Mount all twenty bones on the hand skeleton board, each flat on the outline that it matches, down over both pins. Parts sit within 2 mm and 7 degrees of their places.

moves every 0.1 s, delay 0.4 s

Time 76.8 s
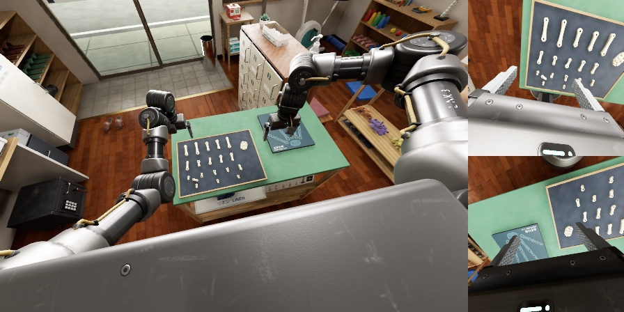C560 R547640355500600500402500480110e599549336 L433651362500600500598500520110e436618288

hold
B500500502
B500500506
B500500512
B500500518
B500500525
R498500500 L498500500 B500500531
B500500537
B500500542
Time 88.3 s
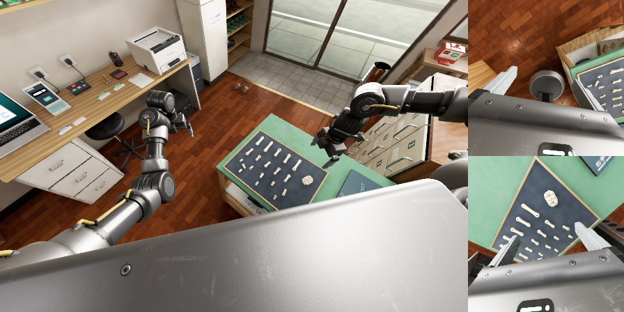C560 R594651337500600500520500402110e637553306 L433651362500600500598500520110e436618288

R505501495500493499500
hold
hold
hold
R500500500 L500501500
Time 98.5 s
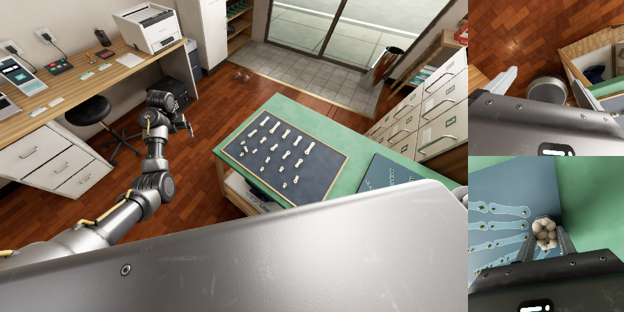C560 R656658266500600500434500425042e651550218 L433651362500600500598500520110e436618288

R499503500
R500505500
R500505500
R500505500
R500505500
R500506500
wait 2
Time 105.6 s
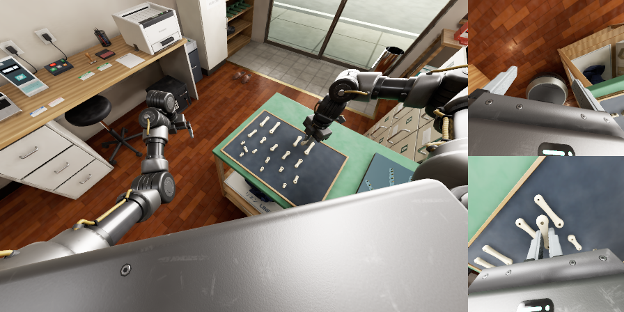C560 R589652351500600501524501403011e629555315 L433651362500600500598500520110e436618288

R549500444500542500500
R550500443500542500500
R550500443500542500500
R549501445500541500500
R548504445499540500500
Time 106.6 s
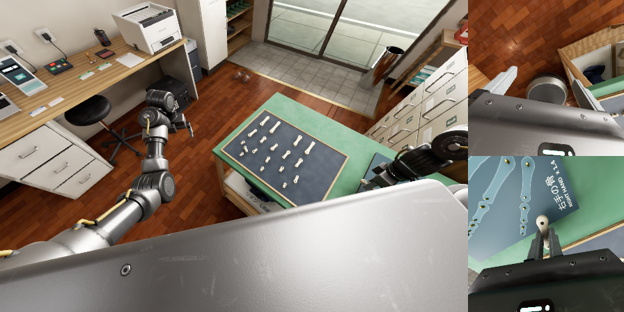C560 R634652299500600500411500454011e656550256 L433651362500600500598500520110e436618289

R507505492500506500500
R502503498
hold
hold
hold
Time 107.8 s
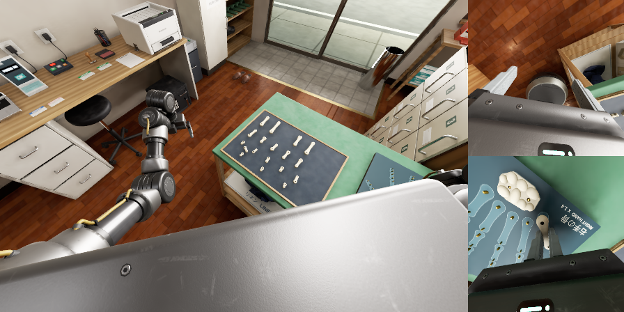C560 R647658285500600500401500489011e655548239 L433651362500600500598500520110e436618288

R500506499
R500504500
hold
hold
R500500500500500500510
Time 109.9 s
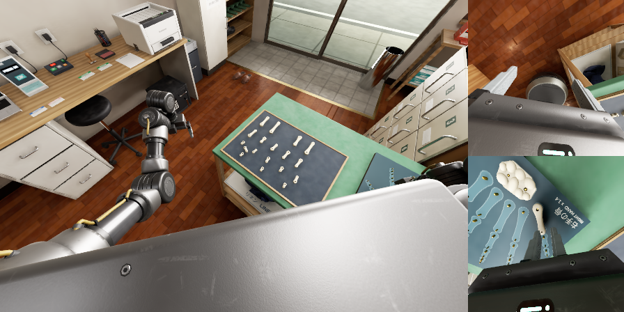C560 R643652290500600500402500478019e656548241 L433651362500600500598500520110e436618289

R448500557500463500500
R448500557500463500500e473507575
R449499557500463500500
R450498557501463500500
R448499557501463500500
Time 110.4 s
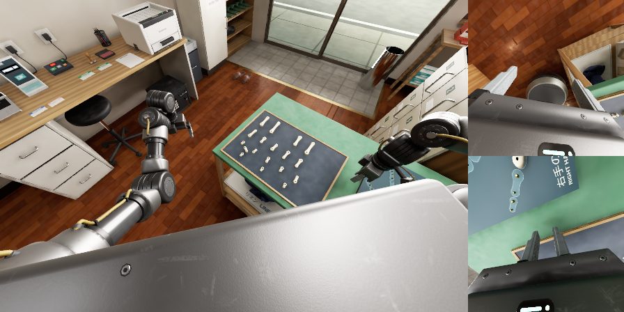C560 R619651317500600500433500426026e651553279 L433651362500600500598500520110e436618288

R449500556500463500500
R449500556500463500500
R449500557500463500500e444498553
R449499557501463500500
R449499557501463500500
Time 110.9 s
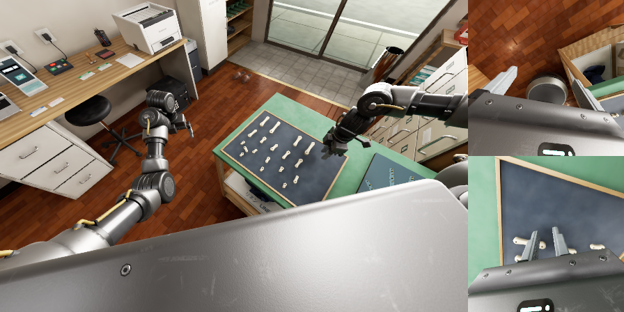C560 R597651342500600500482500402026e637555306 L433651362500600500598500520110e436618288

R450500555501464500500
R454502550501467500500
R462505543501472500500
R471509533501479500500
R482516520501487500500
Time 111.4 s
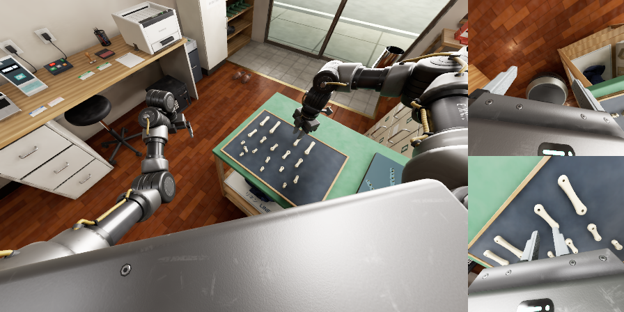C560 R572651369500600499543499410026e610555330 L433651362500600500598500520110e437618288

R490521512501492500500
R498523504
R500520502
R501514499
R500509500
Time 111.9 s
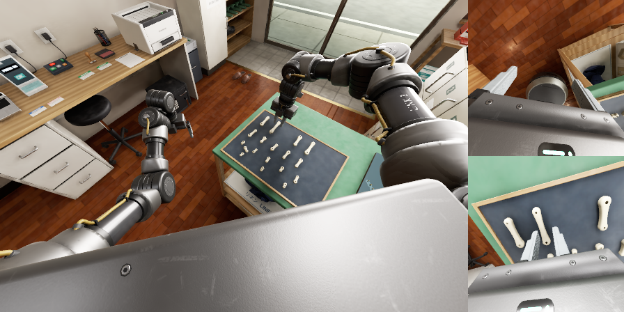C560 R555654388500600500576500435026e584557341 L433651362500600500598500520110e437618288

hold
hold
hold
R500500500500500500473
hold
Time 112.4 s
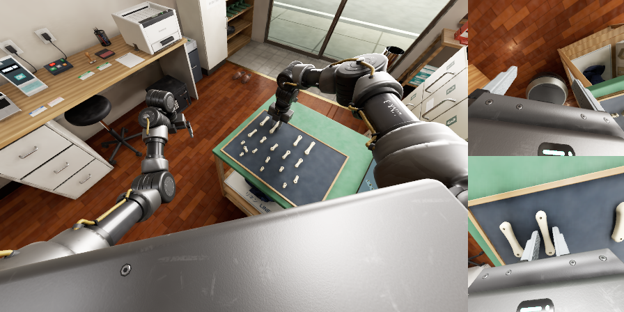C560 R554663389500600500578500438026e579563341 L433651362500600500598500520110e437618288

hold
hold
hold
hold
R500499499
R500495500
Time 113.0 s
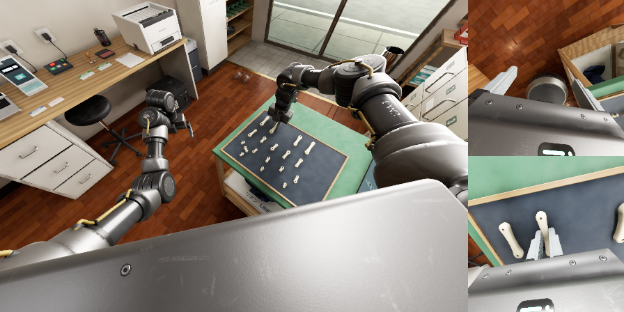C560 R554663389500600500578500438012e579564341 L433651362500600500598500520110e437618288

R501489499
R502482498
R506478494e515481499
R514476486500499500500
R525478476499498500500
R537485465499498500500
R547491457500497500500
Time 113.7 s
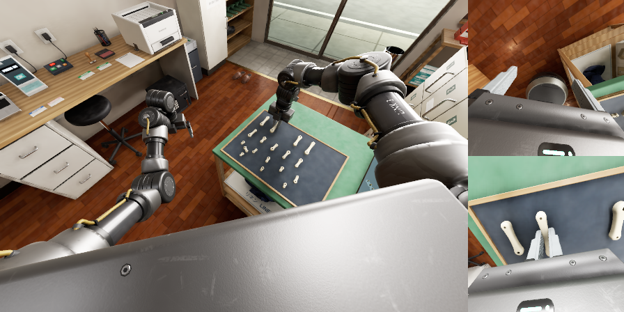C560 R554660388500600500578500438011e581561341 L433651362500600500598500520110e437618288

R554497450500497501500
R557499447499497501500
R558500445499497500500e562494455
R558500445499496500500e558494450
R557500445500496500500e554496447
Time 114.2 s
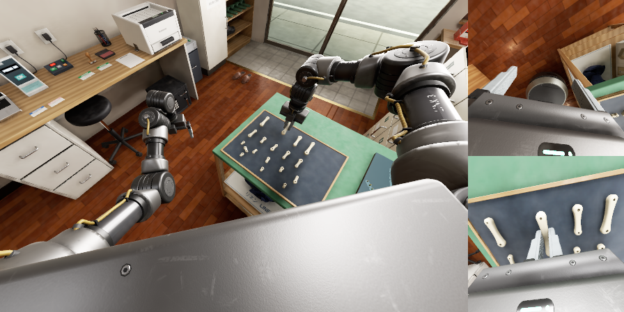C560 R568652376501600500580500440011e602553335 L433651362500600500598500520110e437618288

R557499446499497500500
R559500444499497500500
R559500445499497500500
R558500445500497500500
R558500445500497500500
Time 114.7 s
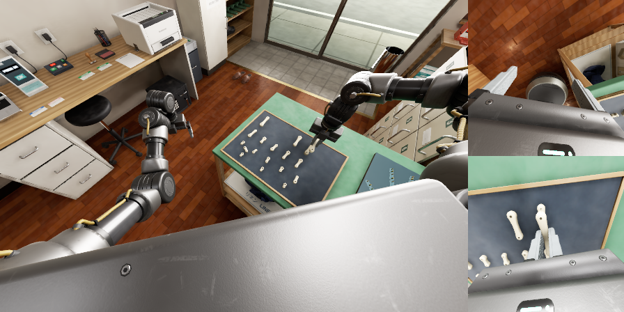C560 R595651351500600501583501445011e632551313 L433651362500600500598500520110e436618288

R557500445500496500500
R558501445500496499500
R558502446500497499500e510504427
R557505447500497499500e504505435
R551508451500497500500e501503447
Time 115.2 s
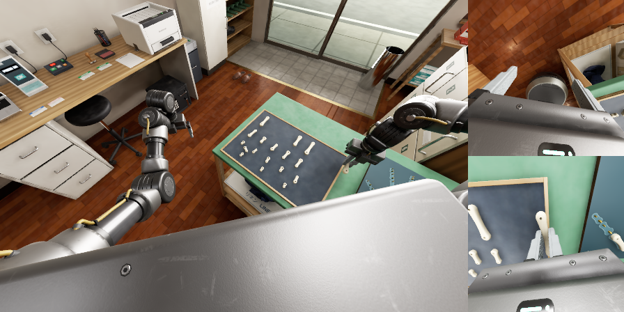C560 R623651324499600500586501449011e651552279 L433651362500600500598500520110e436618288

R543510459500497500500e499499461
R532510470e498502474
R523508480500499499500
R512506490
R505504495
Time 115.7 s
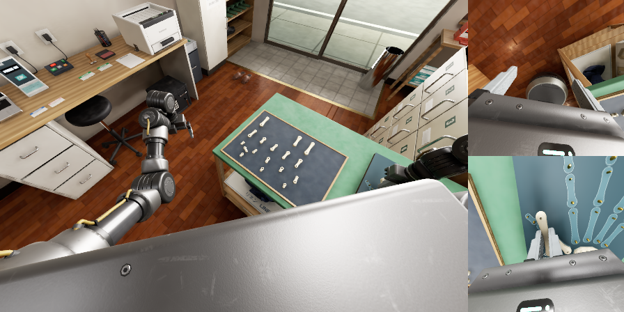C560 R650654299500600500589501454011e656555246 L433651362500600500598500520110e436618289

hold
hold
R500500500
hold
hold
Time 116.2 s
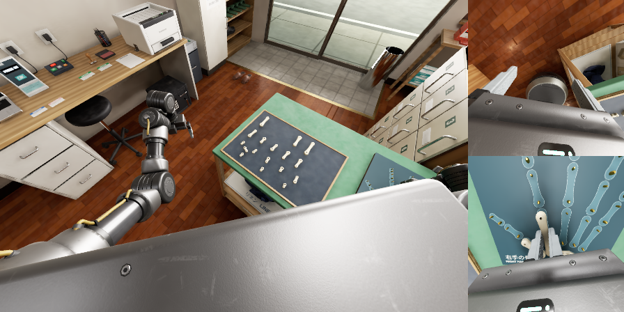C560 R660657289500600500590500456011e655555238 L433651362500600500598500520110e436618288

R499501500
R499503500500499500500
R499505500
R500506500
R500506500
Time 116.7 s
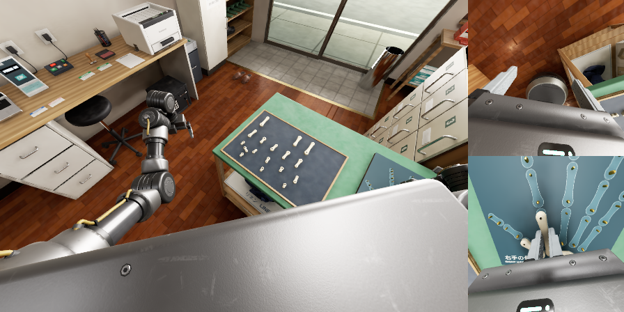C560 R661657289500600500590500456011e655555238 L433651362500600500598500520110e436618288

R500505501
R500505500
R500505500
R500504499
R500502500
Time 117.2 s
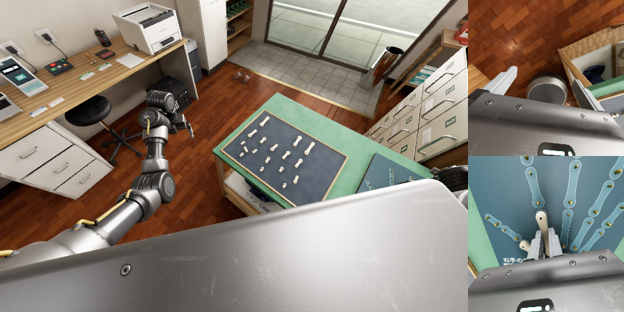C560 R660660289500600500590500457011e655555239 L433651362500600500598500520110e436618288

hold
hold
R500500500500500500510
R500500500500500500507
hold
hold
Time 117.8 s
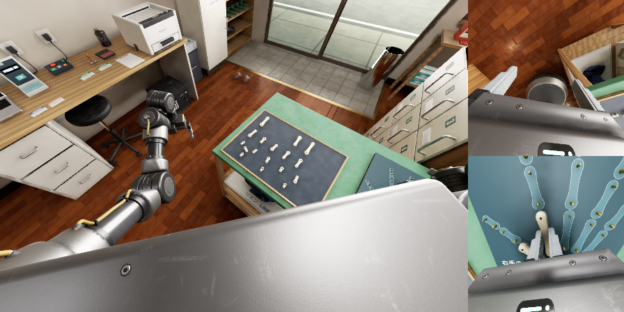C560 R661662289500600500590500457011e655555241 L433651362500600500598500520110e436618288

R500498499
R500494499
R499488499
R499483501
R496480504
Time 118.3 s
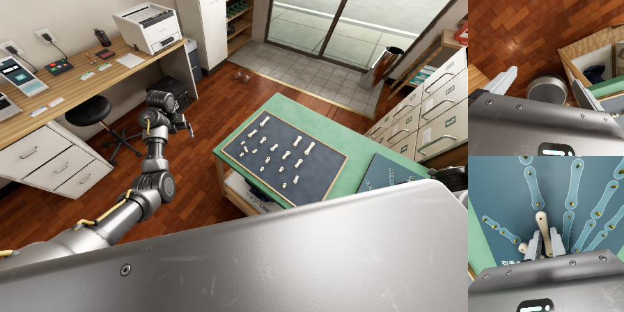C560 R661662289500600500590500457018e655555241 L433651362500600500598500520110e436618288

R490480509500501500500
R481484518500502500500e501501509
R471491528500503500500e502502523
R462496539500504500508e502503539
R454499546499505500500e501499553
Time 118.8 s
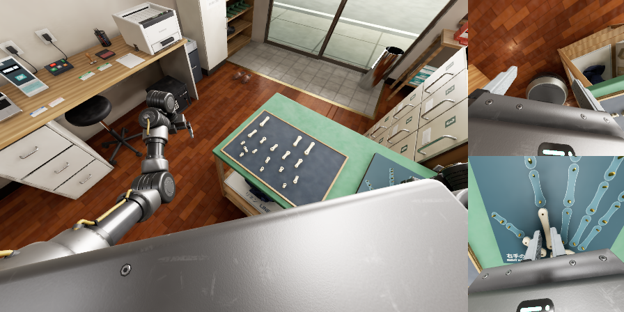C560 R660655290500600500590500457018e655554239 L433651362500600500598500520110e436618288

R448499552500506500500
R445500553500506500500
R445499553500505500500
R445500552500505501500e482496573
R445500553500506501500e475494573
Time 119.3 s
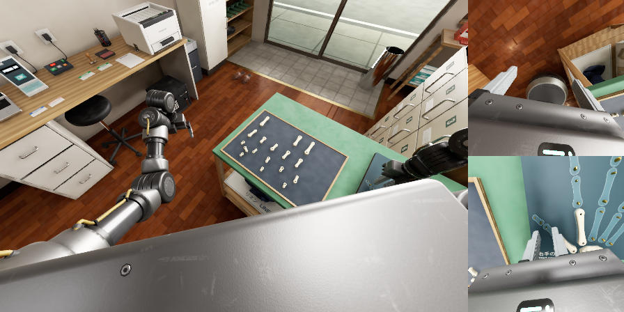C560 R643651306500600500587500451026e656553251 L433651362500600500598500520110e436618289

R446499553500506500500e469495569
R446499553500505500500e464495568
R448500549500505500500
R455503544501505500500
R464508534500504500500
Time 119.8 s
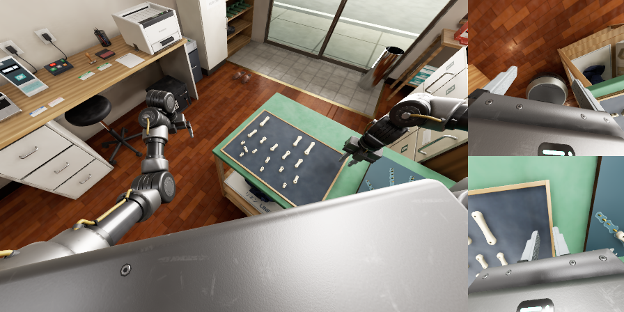C560 R617651332500600500582500443026e649552285 L433651362500600500598500520110e436618288

R475513525
R485518515500501501500
R492521507
R498521502501501500500
R499516500
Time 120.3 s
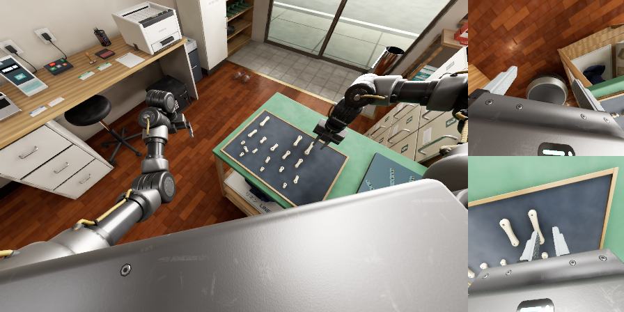C560 R595653353500600499577499437026e631551313 L433651362500600500598500520110e437618288

R500511500
R500506500
hold
hold
R500500499
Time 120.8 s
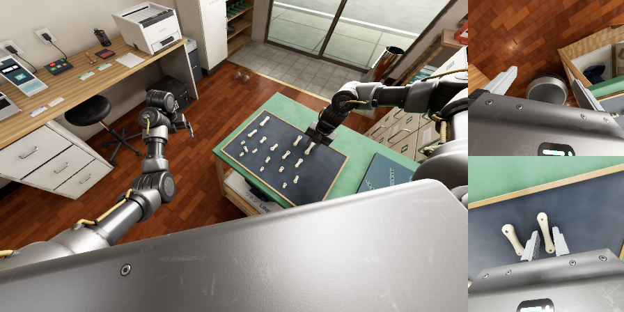C560 R592662356500600500576500436026e625557319 L433651362500600500598500520110e436618288

hold
hold
hold
R500500500500500500473
hold
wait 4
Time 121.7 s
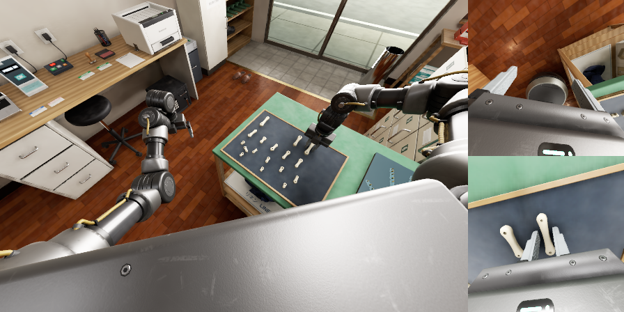C560 R592663356500600500577500436026e625558319 L433651362500600500598500520110e436618288

R500497500
R500493500
R501486499
R503480496
R509476491
R517476483
R528481474
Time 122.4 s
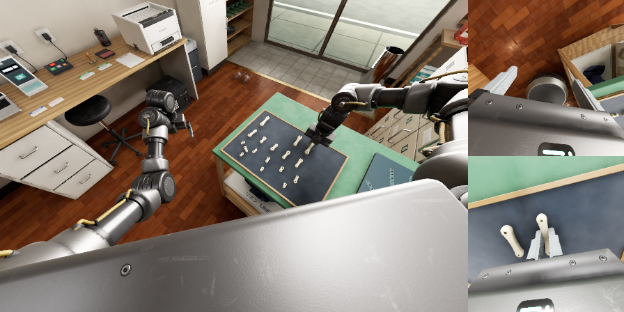C560 R592662356500600500577500436011e625557318 L433651362500600500598500520110e436618288

R538488464
R546495456e536495451
R551498452
R552500450
R553500449
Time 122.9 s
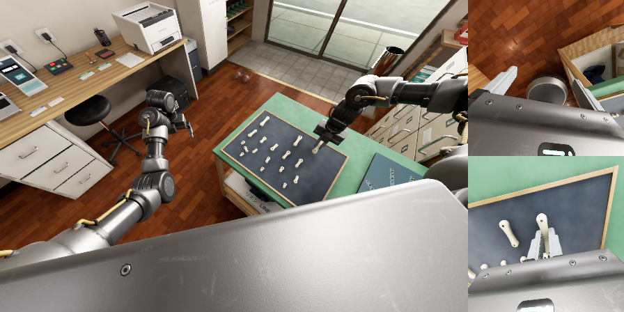C560 R599652350500600500577500436011e634552310 L433651362500600500598500520110e437618288

R552500449
R552500450
R552501450
R553500450e508504436
R553501450e504503440
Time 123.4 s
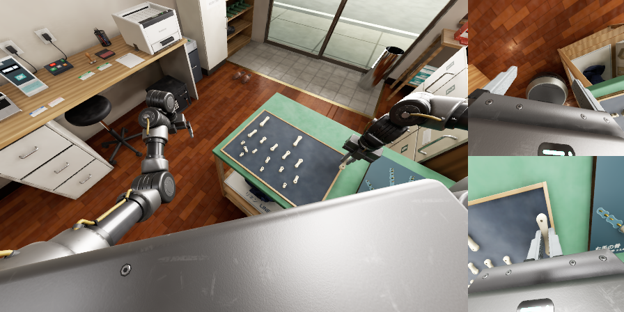C560 R622651328500600500577500436011e650552282 L433651362500600500598500520110e436618288

R553503450e500505445
R549506453
R543509458
R535511467
R525510477
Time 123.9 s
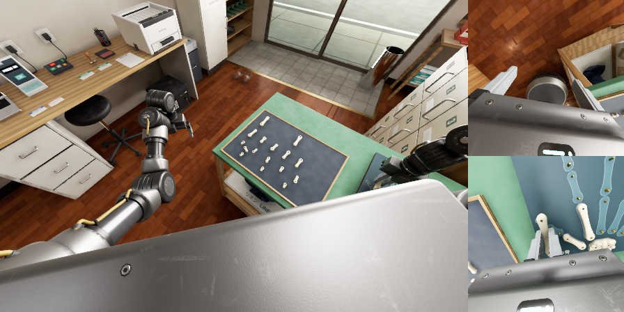C560 R648651304500600500577500436011e656553251 L433651362500600500598500520110e436618288

R515508486
R507505493
R503502498
hold
hold
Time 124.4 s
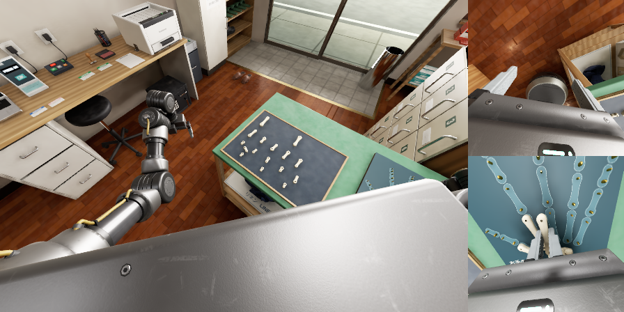C560 R667656286500600500577500436011e655554235 L433651362500600500598500520110e436618288

R499500500
hold
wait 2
R500501500
R500503500
R500505500
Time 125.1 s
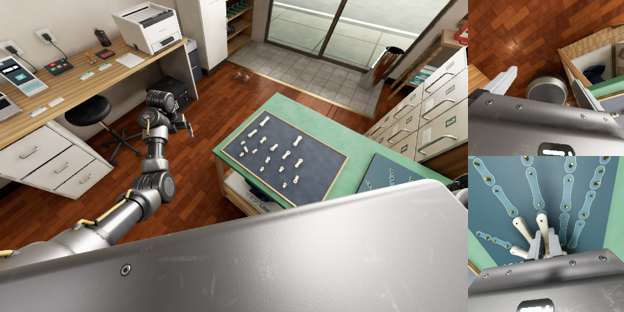C560 R669657284500600500577500436011e655554235 L433651362500600500598500520110e436618288

R500505501e500506501
R500505501e500506501
R500506500
R500506499
R499505500
R499504500
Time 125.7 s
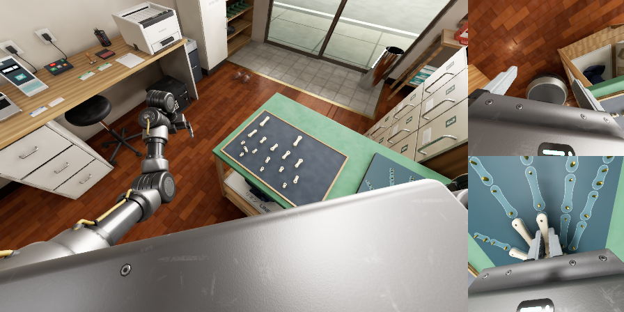C560 R669659284500600500577500436011e655554235 L433651362500600500598500520110e436618288

hold
hold
R500500500500499500510
R500500500500499500507
R500500500500500500500
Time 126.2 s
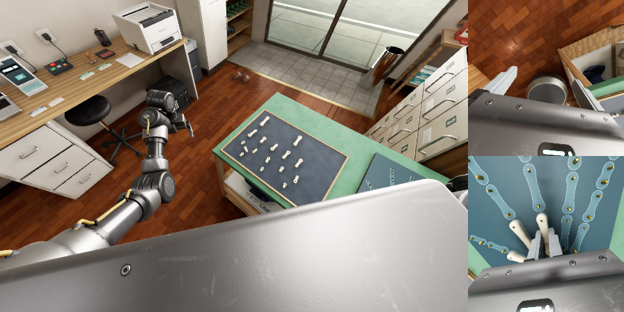C560 R669661284500600500577500436011e655556236 L433651362500600500598500520110e437618289

hold
hold
R500496500
R500491500
R500485500
R498481501
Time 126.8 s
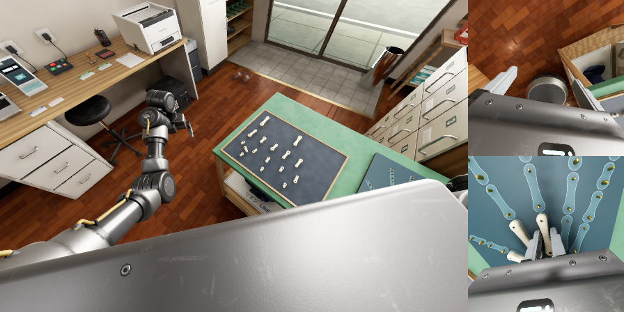C560 R669661284500600500577500436018e655556236 L433651362500600500598500520110e436618288

R493480506
R485482512
R475487523
R465493532500500500508e503503524
R454498542e503506536
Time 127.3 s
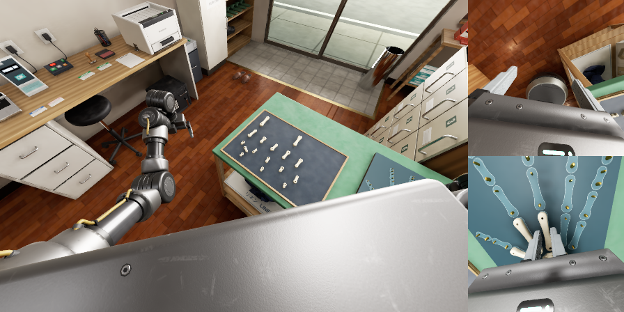C560 R669656284500600500577500436018e655554235 L433651362500600500598500520110e436618288

R448499548
R443499552500499500500
R442500552
R442500552
R441500553
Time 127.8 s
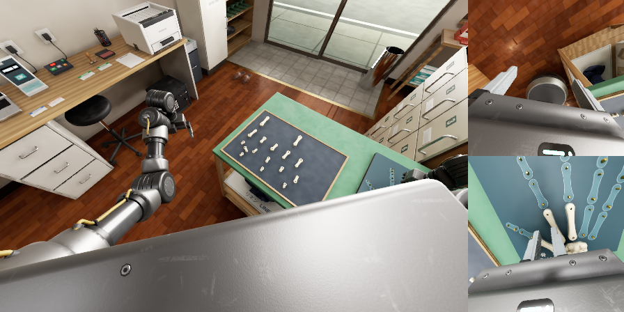C560 R653651298500600500577500436026e656554247 L433651362500600500598500520110e436618288

R441499553
R442499552e473496572
R442499553e466495572
R442499553
R442500552
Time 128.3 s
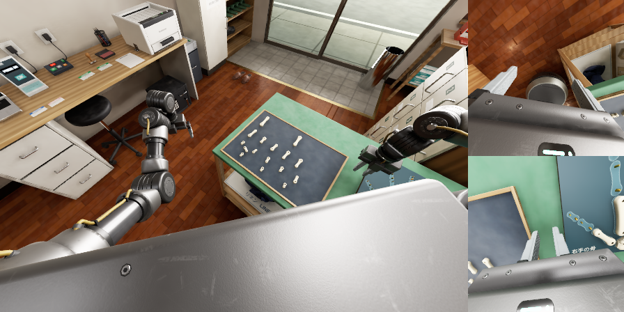C560 R625651323501600500577500436026e650552281 L433651362500600500598500520110e436618288

R442500552
R442500552
R443499552
R442499552e439501547
R442499552500499500500
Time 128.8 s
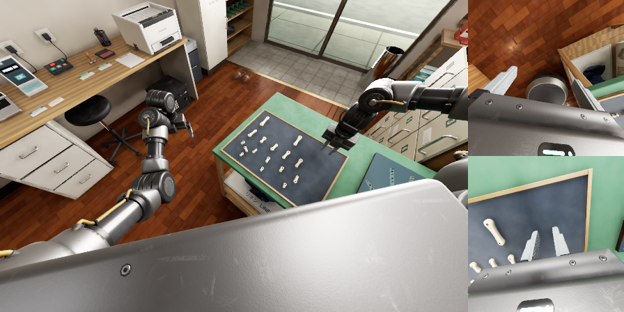C560 R600651346500600500577500436026e636551308 L433651362500600500598500520110e437618288

R442500552
R443500552
R445500550
R449501546
R458506538
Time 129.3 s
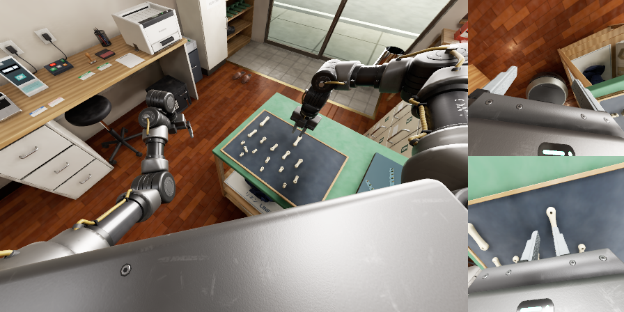C560 R572651371500600499577499437026e607552332 L433651362500600500598500520110e436618288

R467510530
R480516520
R490520512
R497522505
R500519503
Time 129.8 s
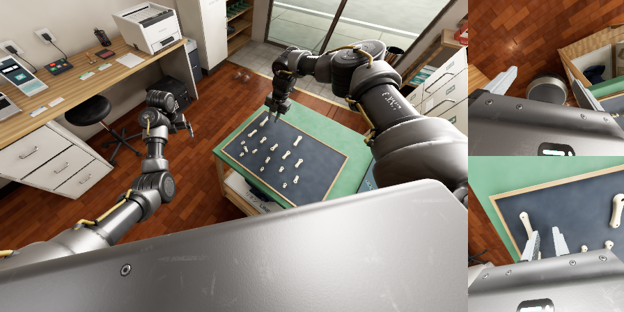C560 R547652394500600499578499437026e570558343 L433651362500600500598500520110e437618288

R500515501
R501509500
R500504500
hold
hold
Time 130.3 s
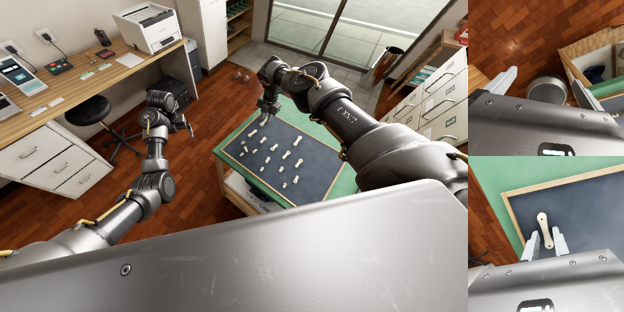C560 R541661400500600499578500437026e549569341 L433651362500600500598500520110e436618288

hold
R500500500500500500473
hold
hold
hold
hold
